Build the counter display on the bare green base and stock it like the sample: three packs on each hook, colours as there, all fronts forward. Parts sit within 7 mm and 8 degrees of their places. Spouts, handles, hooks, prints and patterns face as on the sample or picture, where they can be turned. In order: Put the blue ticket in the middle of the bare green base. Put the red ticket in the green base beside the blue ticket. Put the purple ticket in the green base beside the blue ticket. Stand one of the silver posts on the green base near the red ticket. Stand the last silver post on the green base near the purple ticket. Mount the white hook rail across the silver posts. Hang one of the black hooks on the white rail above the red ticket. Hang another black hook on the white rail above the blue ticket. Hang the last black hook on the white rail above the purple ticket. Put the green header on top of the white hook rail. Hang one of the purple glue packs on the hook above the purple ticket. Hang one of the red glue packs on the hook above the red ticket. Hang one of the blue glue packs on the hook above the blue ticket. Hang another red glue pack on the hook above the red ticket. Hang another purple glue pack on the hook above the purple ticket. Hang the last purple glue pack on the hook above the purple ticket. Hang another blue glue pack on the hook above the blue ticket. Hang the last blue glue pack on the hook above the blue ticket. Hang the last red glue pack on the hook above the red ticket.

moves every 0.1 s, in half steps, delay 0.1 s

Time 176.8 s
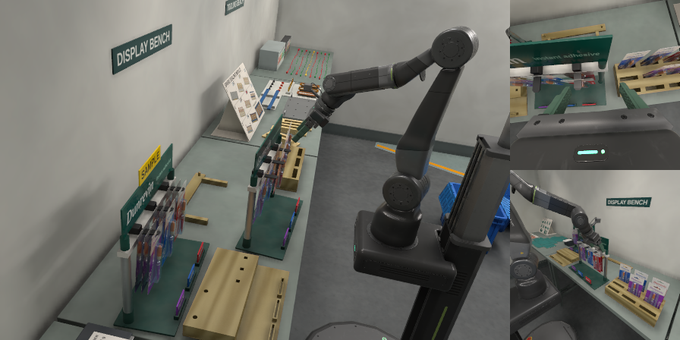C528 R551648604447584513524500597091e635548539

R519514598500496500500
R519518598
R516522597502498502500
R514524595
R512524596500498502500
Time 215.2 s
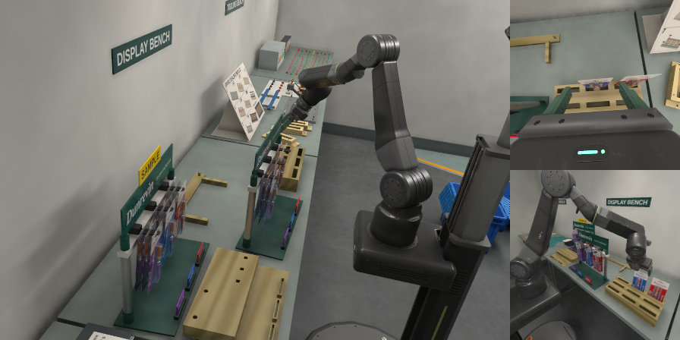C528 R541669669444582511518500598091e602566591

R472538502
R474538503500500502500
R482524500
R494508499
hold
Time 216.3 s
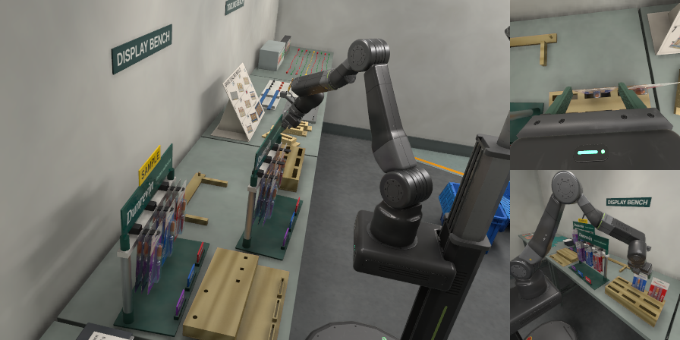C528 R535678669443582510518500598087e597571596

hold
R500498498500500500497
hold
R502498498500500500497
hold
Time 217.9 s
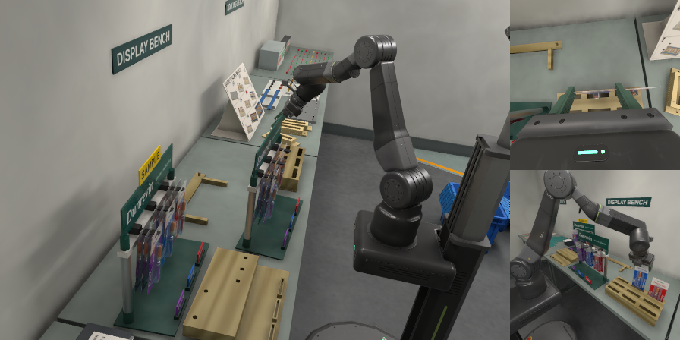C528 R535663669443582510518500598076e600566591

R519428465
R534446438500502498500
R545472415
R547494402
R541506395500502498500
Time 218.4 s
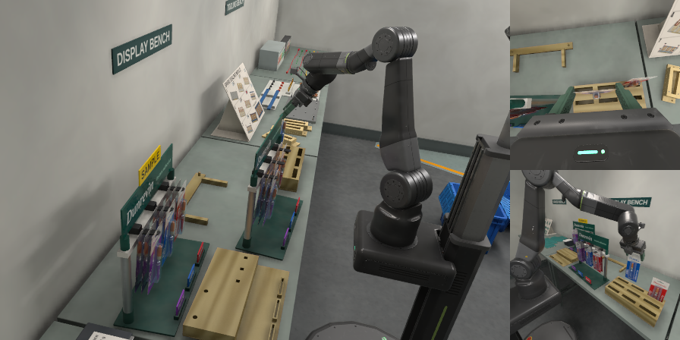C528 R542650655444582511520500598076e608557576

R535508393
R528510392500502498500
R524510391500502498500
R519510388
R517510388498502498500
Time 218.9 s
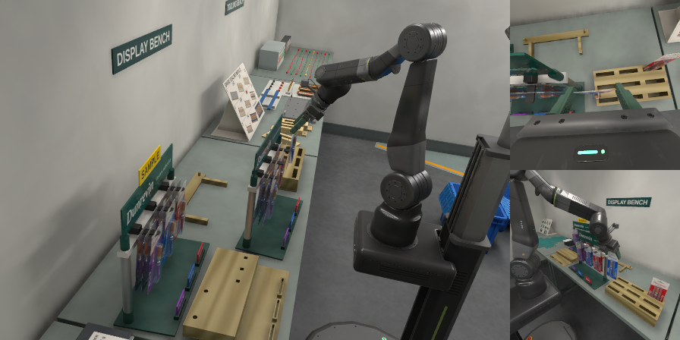C528 R550652626446583512522500598076e620550555

R515510388
R513510389500502498500
R509510388
R505510389500500498500
R499510390498502498500
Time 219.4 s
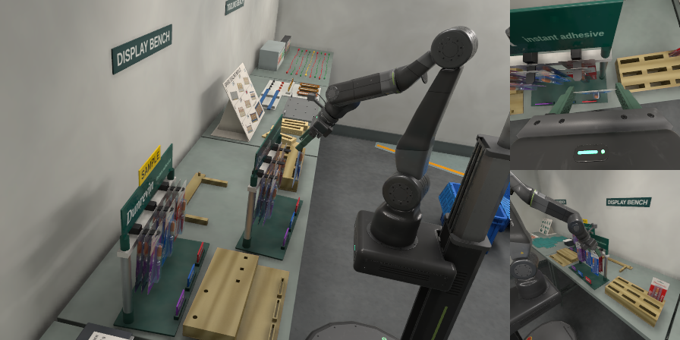C528 R554655596447584513524500597076e636548539

R491512389498502498500
R477512392498502498500
R463510402
R452508428498502498500
R452508457
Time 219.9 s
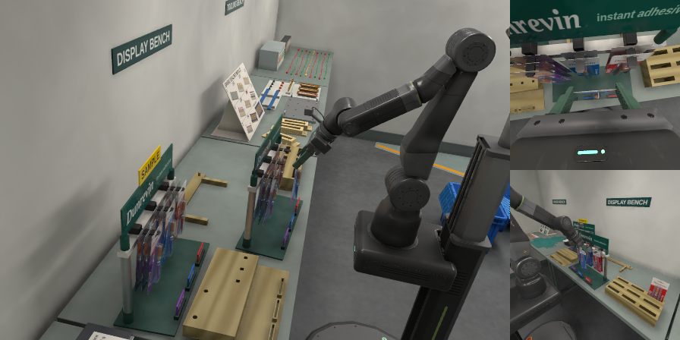C528 R549658568449585513525500597076e646549539

R468506482
R485502497
hold
hold
hold
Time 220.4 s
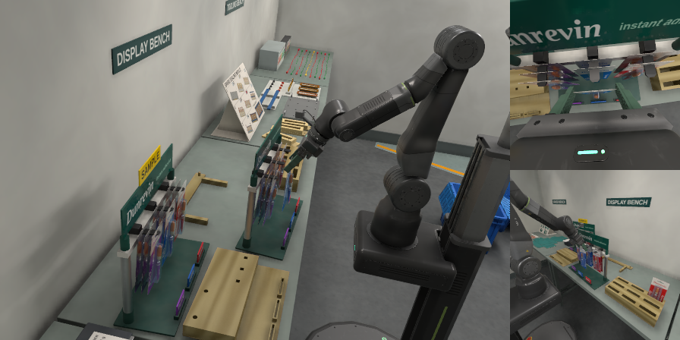C528 R543659565449585513526501597076e639548540

hold
hold
R498500502
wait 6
R494502501
R486502503500500502500
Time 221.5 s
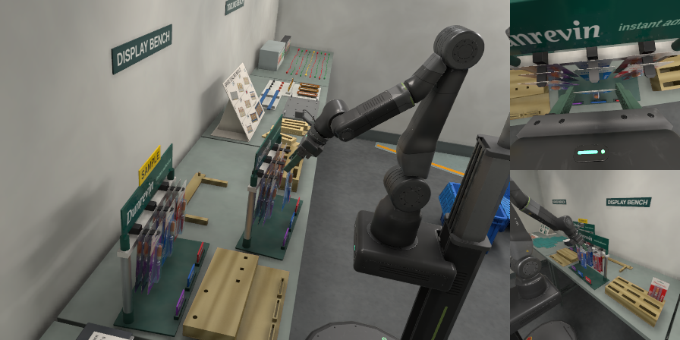C528 R543659565449585513526501597076e639548540

R473502508
R466502511
R473502508
R490500502
hold
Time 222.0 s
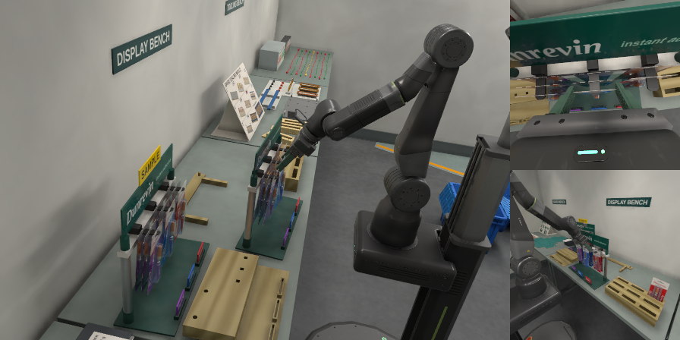C528 R536660567448585513526501597076e631548541

hold
hold
hold
R502502500500500500515
hold
hold
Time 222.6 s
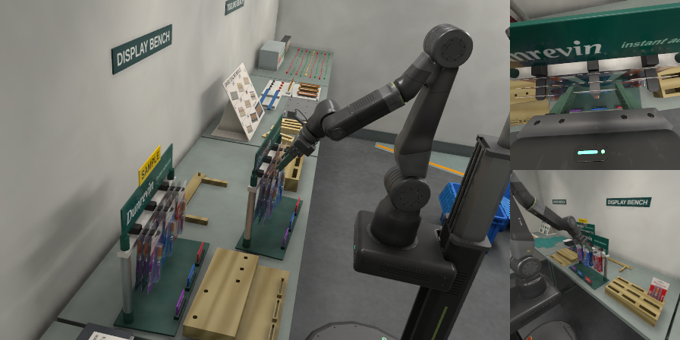C528 R536660567448585513526501597076e631548541

R500500500
hold
hold
hold
hold
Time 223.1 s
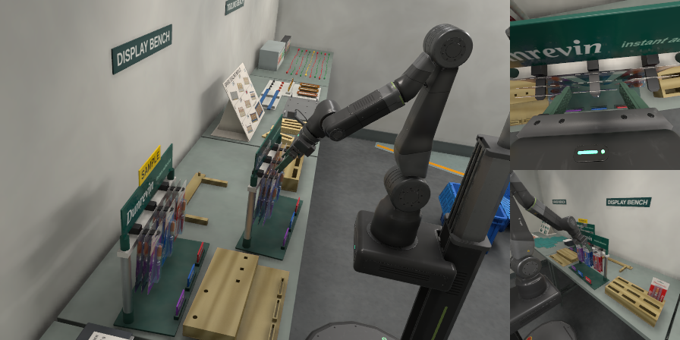C528 R536660567448585513526501597091e631548541

hold
hold
R510484498
R522466495
R531454500
R531454512
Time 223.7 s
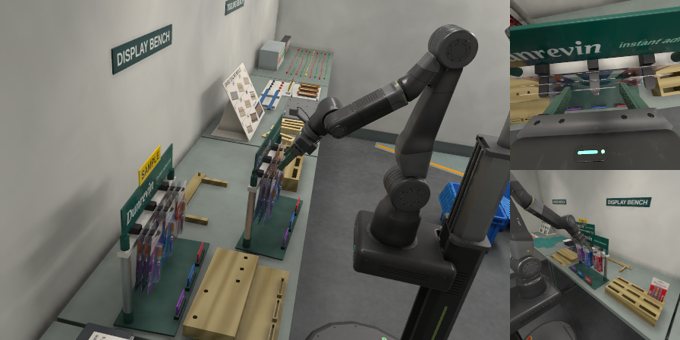C528 R538657566448585513526501597091e637548540

R528462545502498500500
R524474577
R518488596500498502500
R514496603
R510502608
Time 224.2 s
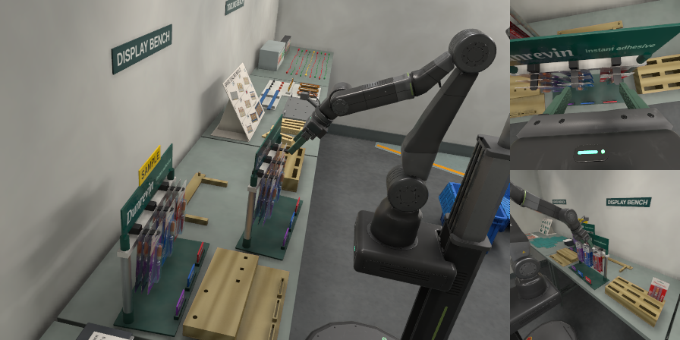C528 R546648580447584513524501597091e645549537

R509506611502500500500
R509510611
R508510609502498500500
R506512607
R506512607
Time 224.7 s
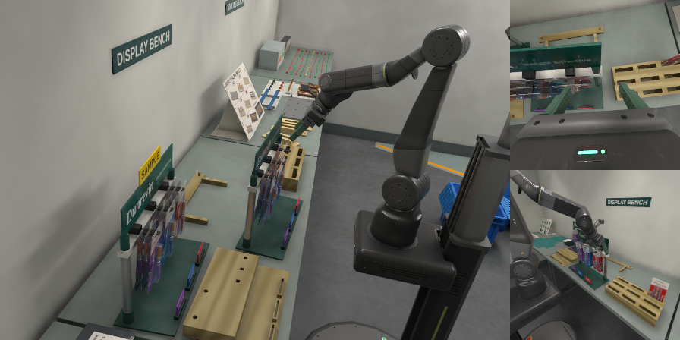C528 R548649609446584512523500597091e630548543

R506512605500500502500
R506512605500498502500
R506514605
R503514604
R503514604502500502500
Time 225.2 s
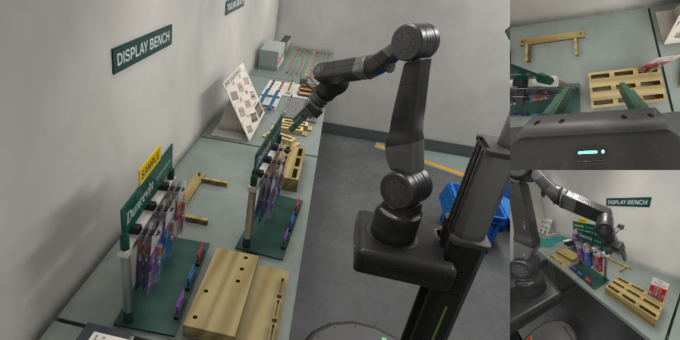C528 R549653638446583511521501598091e616552563

R503516604502498502500
R501518602
R499518602
R499520600500498502500
R496522599
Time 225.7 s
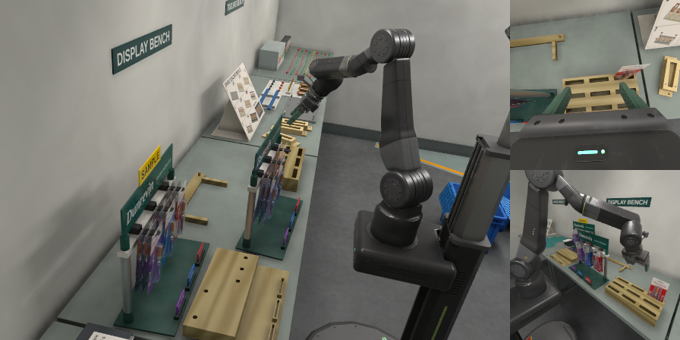C528 R550658667445583511520500598091e608561585

R494528597502500502500
R488532590502500502500
R484534569
R482532543
R489520517502500502500
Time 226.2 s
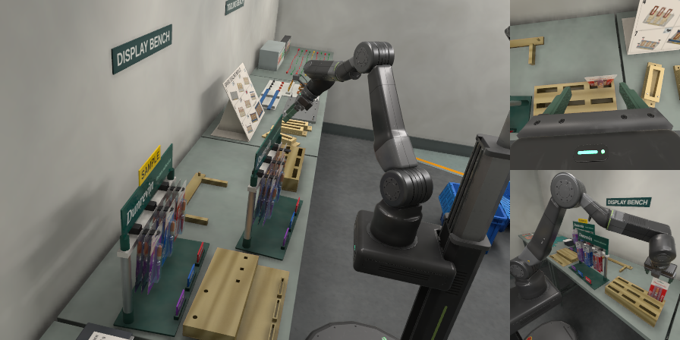C528 R547666692444582510518501598091e603575605

R496506503
hold
R502498498
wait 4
R501496496
R503494495
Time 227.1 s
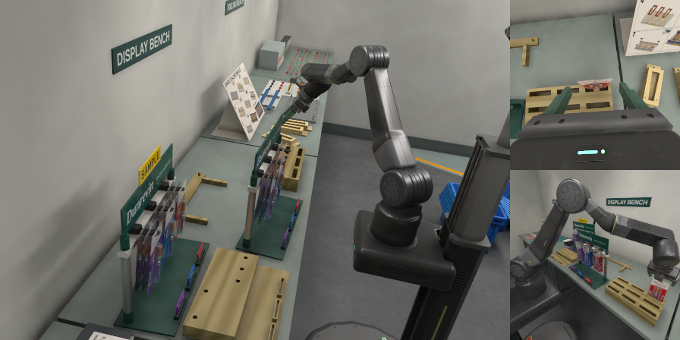C528 R545669695443582511518500598091e601578608

R503496495
hold
hold
R490512500
R480528502
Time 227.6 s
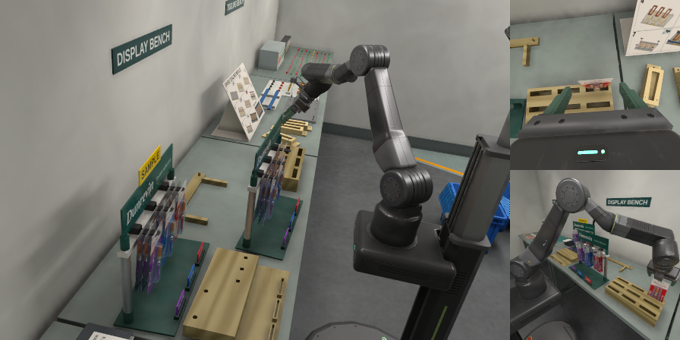C528 R545669694443582511519500598091e601577608

R474538503
R474538503500498500500
R482524502
R494510499500500500500
hold
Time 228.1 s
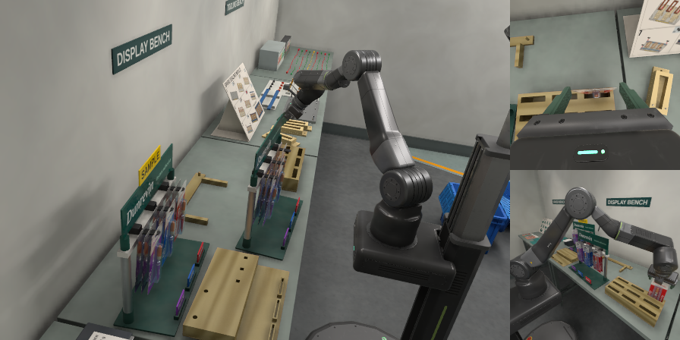C528 R539678696443582510518500598091e597583612

hold
R502498498500500500497
R502498498500500500496
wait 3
R502498498500500500497
hold
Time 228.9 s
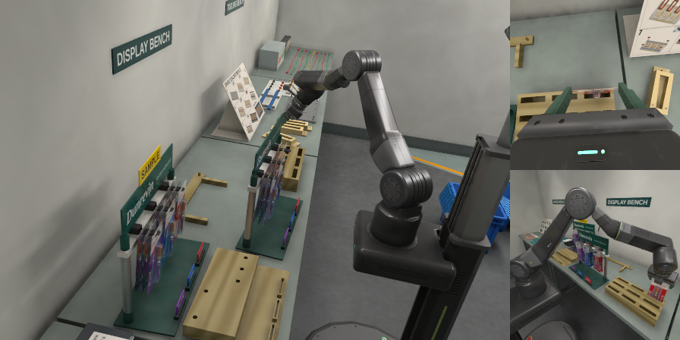C528 R539678696444582510518500598087e597583612

R502498498500500500497
hold
R502496498500500500497
hold
R502498498502500500497
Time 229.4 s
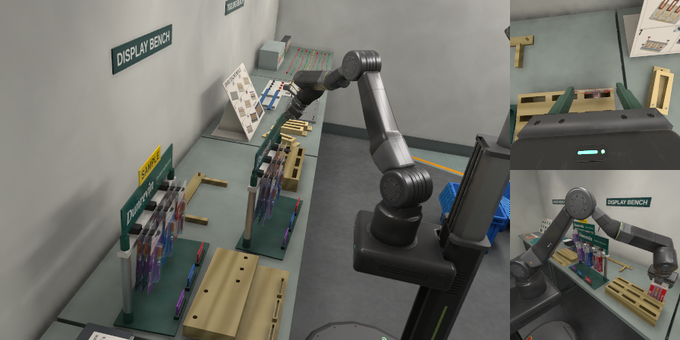C528 R539678696444582510518500598079e597583612

hold
hold
hold
hold
R502478498
R502456498
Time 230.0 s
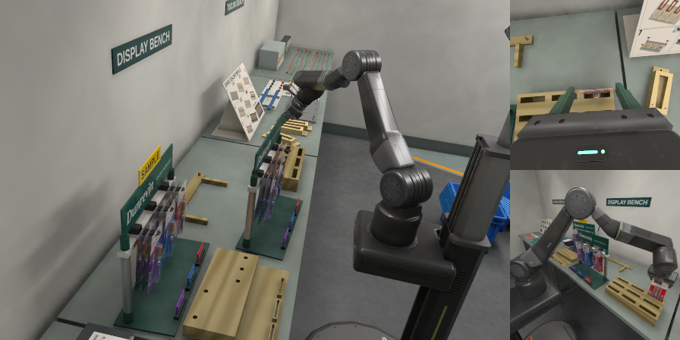C528 R539678696444582510518500598077e597583611

R501434496
R501428496
R501424494
R503430487
R509442457500502500500
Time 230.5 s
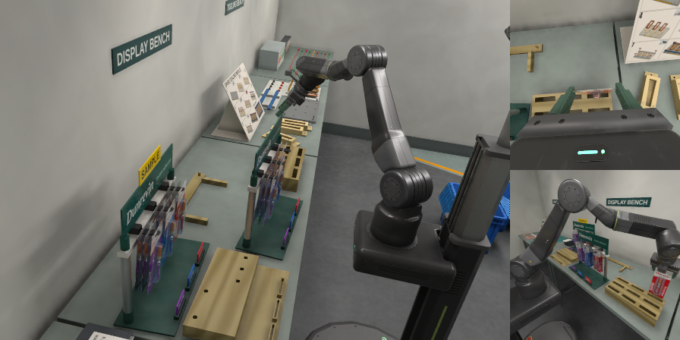C528 R539660695444582511518500598077e599577606

R515456425
R520470402500502500500
R523484395498502498500
R523494393498502498500
R523498393
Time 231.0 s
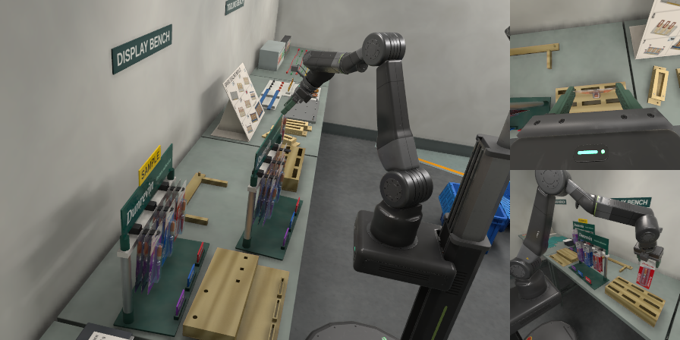C528 R544652673445582511520500598077e605564589

R522502391500502498500
R522504391
R522506391500502498500
R523508393
R522508391500502498500
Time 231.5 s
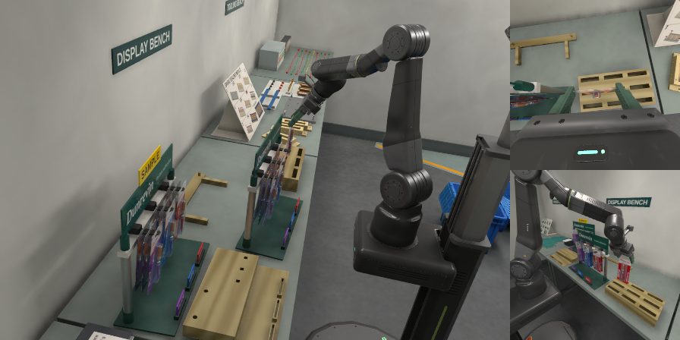C528 R550653644446583513522500598077e614553568

R520508392
R518508392498502498500
R516510392
R514510391500502498500
R510510392500502498500
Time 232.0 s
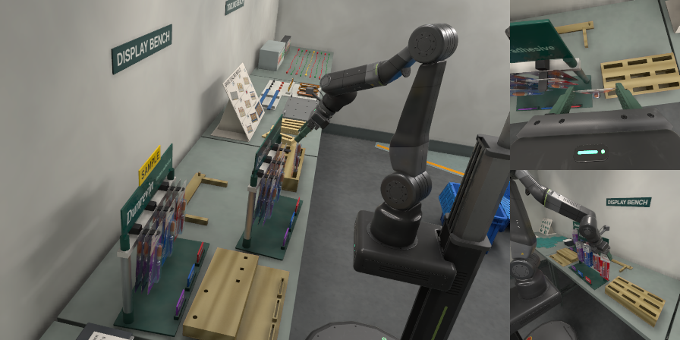C528 R554656615447584513524500597077e625549549

R502510393
R494510401498502498500
R479510429
R469506458
R476504483500500500500
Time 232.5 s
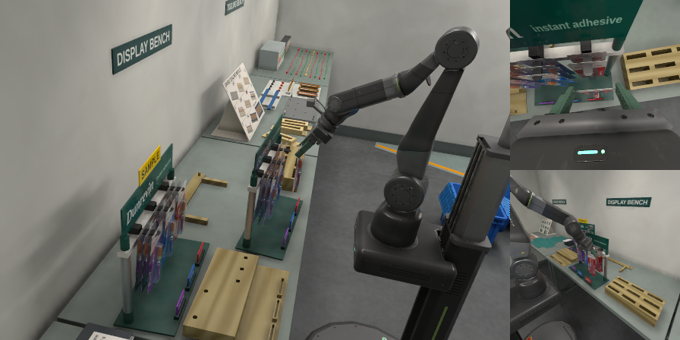C528 R553659591448584514526500597077e637548538

R489502496
hold
hold
hold
hold
hold
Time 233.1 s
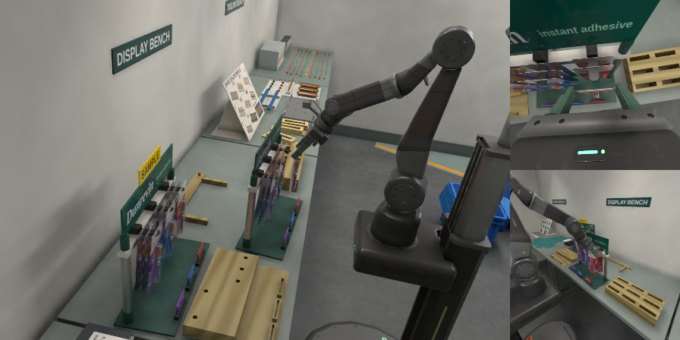C528 R550659590448584514526500597077e635548539

R498500500
R498502502
hold
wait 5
R494498499
R486500501500500502500
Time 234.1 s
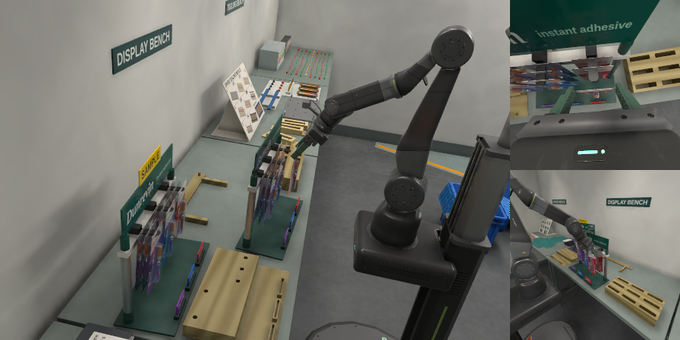C528 R550659591448584514526500597077e635548540

R473502506
R465502507
R475500505
hold
hold
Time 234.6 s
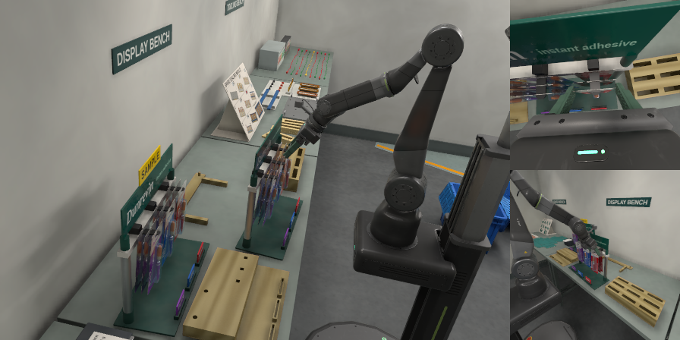C528 R543660592448584514526500597077e629548542

hold
R500502500500500500514
R500504500
hold
hold
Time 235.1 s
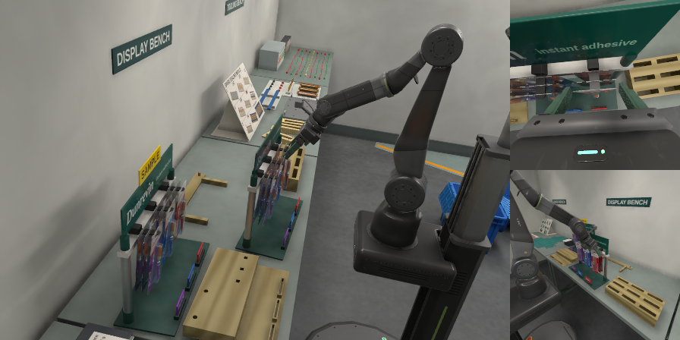C528 R544660592448584514526500597091e629548542

hold
hold
hold
hold
hold
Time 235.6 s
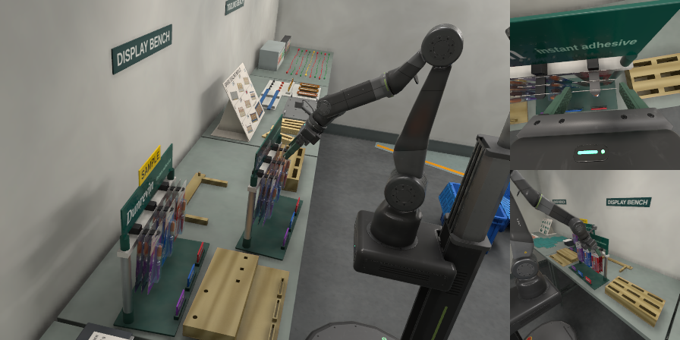C528 R544660592448584514526500597091e629548542

R510486498
R521472502
R536460515
R545456529
R550456545
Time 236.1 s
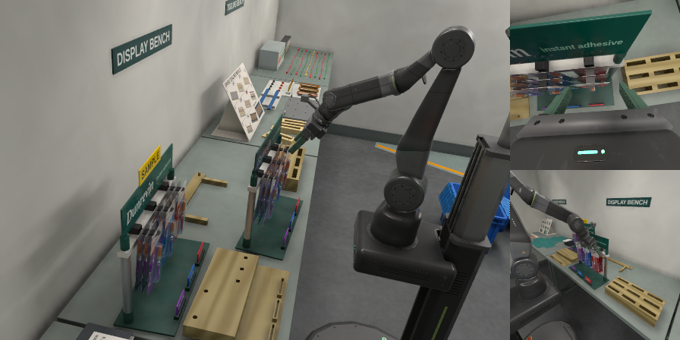C528 R549654594447584514526500597091e635548539

R550460553
R540470547
R527480533
R514488518
R506496507
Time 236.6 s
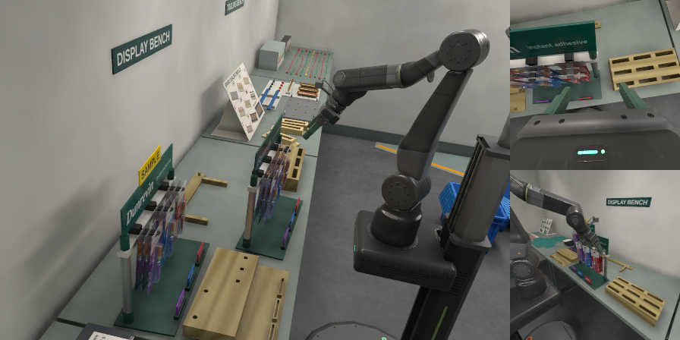C528 R560645605447584514526501597091e640548534

R502500502
hold
hold
hold
hold
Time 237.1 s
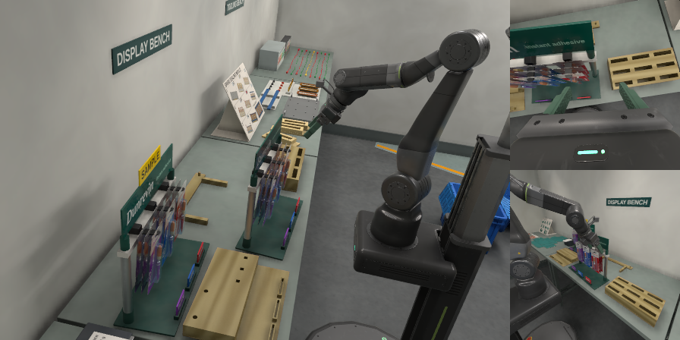C528 R560645606447584514526500597091e640548534

hold
hold
hold
hold
hold
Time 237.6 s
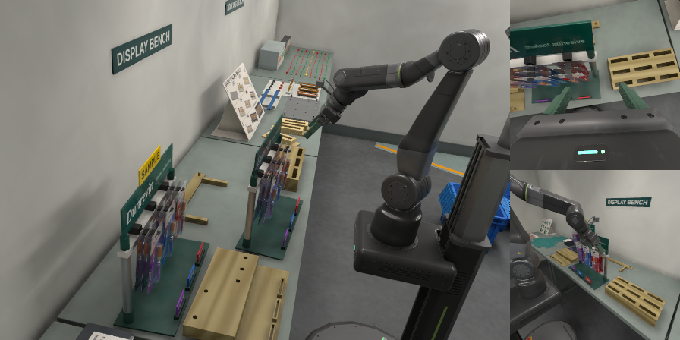C528 R560645606447584514526500597091e640548534

done
